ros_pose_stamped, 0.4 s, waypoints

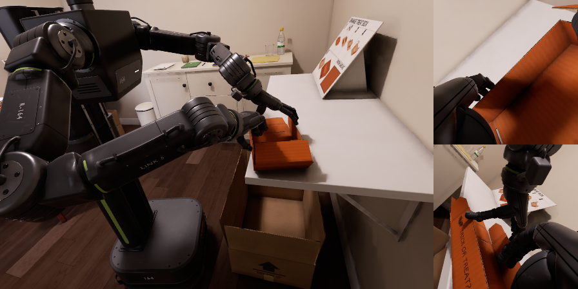R 498 -225 893, 33 27 -91, 50 76 41, 36, tips 13 15 105, 20 62 106, 5 65 105, -8 33 56, -18 33 50. L 561 -113 863, 1 0 -100, -99 10 -1, 81, tips 13 31 89, 18 -111 89, 3 -111 91, -11 -111 87, -26 -105 70. Base. Camera 462 -683 1169, -11 85 -52, 99 5 -13
right_pose: {position: {x: 0.4978, y: -0.2251, z: 0.8926}, orientation: {x: 0.294, y: 0.931, z: 0.181, w: 0.120}}
right_gripper: {position: 0.0361}
right_thumb: {thumb_x: 0.0126, thumb_y: 0.0147, thumb_z: 0.1046}
right_index: {index_x: 0.0198, index_y: 0.0621, index_z: 0.1056}
right_middle: {middle_x: 0.0053, middle_y: 0.0647, middle_z: 0.1052}
right_ring: {ring_x: -0.0083, ring_y: 0.0334, ring_z: 0.0557}
right_little: {little_x: -0.0183, little_y: 0.0329, little_z: 0.0498}
left_pose: {position: {x: 0.5608, y: -0.1128, z: 0.8634}, orientation: {x: -0.671, y: 0.742, z: -0.004, w: 0.001}}
left_gripper: {position: 0.0806}
left_thumb: {thumb_x: 0.0126, thumb_y: 0.0313, thumb_z: 0.0891}
left_index: {index_x: 0.0180, index_y: -0.1109, index_z: 0.0887}
left_middle: {middle_x: 0.0031, middle_y: -0.1110, middle_z: 0.0910}
left_ring: {ring_x: -0.0106, ring_y: -0.1112, ring_z: 0.0874}
left_little: {little_x: -0.0262, little_y: -0.1051, little_z: 0.0696}
base: {forward: 0.0000, left: 0.0000, turn_left: 0.000}

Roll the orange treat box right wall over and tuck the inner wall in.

right_pose: {position: {x: 0.5274, y: -0.2841, z: 0.9035}, orientation: {x: 0.197, y: 0.921, z: 0.306, w: 0.136}}
right_gripper: {position: 0.0331}
right_thumb: {thumb_x: 0.0126, thumb_y: 0.0168, thumb_z: 0.1046}
right_index: {index_x: 0.0198, index_y: 0.0622, index_z: 0.1050}
right_middle: {middle_x: 0.0054, middle_y: 0.0625, middle_z: 0.1052}
right_ring: {ring_x: -0.0083, ring_y: 0.0344, ring_z: 0.0557}
right_little: {little_x: -0.0179, little_y: 0.0329, little_z: 0.0492}
left_pose: {position: {x: 0.5595, y: -0.1124, z: 0.8584}, orientation: {x: -0.670, y: 0.742, z: -0.001, w: 0.001}}
left_thumb: {thumb_x: 0.0117, thumb_y: 0.0303, thumb_z: 0.0891}
left_index: {index_x: 0.0180, index_y: -0.1029, index_z: 0.0942}
left_middle: {middle_x: 0.0031, middle_y: -0.1055, middle_z: 0.0932}
left_ring: {ring_x: -0.0105, ring_y: -0.1110, ring_z: 0.0875}
left_little: {little_x: -0.0261, little_y: -0.1048, little_z: 0.0698}
